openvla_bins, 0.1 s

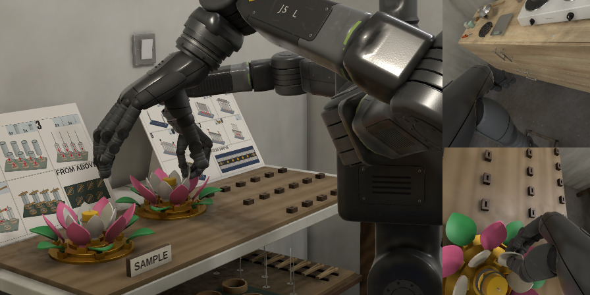R -80 62 1808, -19 98 9, 91 14 39, 0, tips 15 39 124, 24 53 125, 6 53 125, -10 43 56, -22 42 51. L -83 18 902, 2 98 19, 98 -6 17, 96, tips 15 12 123, 21 -106 124, 4 -106 125, -13 -107 122, -28 -104 102. Base. Camera 504, -3 -98 -19

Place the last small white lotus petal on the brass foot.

128 128 128 128 128 128 0 128 128 128 128 128 128 128 128 128 128 128 128 128 128 128 128 128 128 128 128 128 255 128 128 128 128 128 128 128 128 128 128 128 128 128 128 128 128 128 128
